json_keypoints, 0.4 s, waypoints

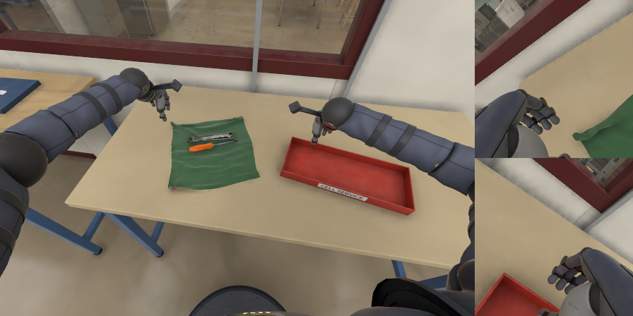R 577 -351 67, 3 -2 -100, 87 -49 3, 35, tips 15 22 124, 21 72 125, 4 71 125, -12 71 122, -28 75 109. L 764 151 83, 4 0 -100, -100 8 -3, 42, tips 15 -18 124, 21 -75 126, 4 -75 125, -12 -75 122, -28 -77 109. Base. Camera 124 -12 586, 61 -10 -79, -16 -99 0
{"right": {"points": [573.4, -348.6, 187.1, 552.7, -337.4, 66.3, 600.4, -364.5, 68.1], "thumb": [15.0, 22.0, 124.3], "index": [20.8, 72.2, 125.1], "middle": [3.7, 71.4, 125.3], "ring": [-12.5, 71.4, 122.1], "little": [-27.8, 74.5, 109.4]}, "left": {"points": [759.4, 150.5, 202.9, 732.9, 153.6, 81.9, 794.4, 148.4, 84.0], "thumb": [15.0, -18.3, 124.1], "index": [21.0, -75.0, 125.7], "middle": [4.1, -75.1, 125.4], "ring": [-12.1, -75.2, 122.1], "little": [-27.5, -77.5, 109.0]}, "base": [0.0, 0.0, 0.000]}

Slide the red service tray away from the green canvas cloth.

{"right": {"points": [577.3, -349.2, 151.1, 561.8, -340.9, 30.5, 599.2, -362.3, 31.9], "thumb": [15.1, 26.8, 124.3], "index": [20.8, 69.7, 125.1], "middle": [3.7, 70.0, 125.2], "ring": [-12.5, 70.0, 122.1], "little": [-27.8, 73.4, 109.4]}, "left": {"points": [761.0, 150.9, 202.3, 734.2, 154.1, 81.4, 795.6, 148.8, 83.4], "thumb": [15.2, -18.0, 124.1], "index": [21.0, -75.0, 125.6], "middle": [4.1, -75.2, 125.3], "ring": [-12.1, -75.3, 122.0], "little": [-27.5, -77.7, 108.9]}, "base": [0.1, 0.0, 0.001]}
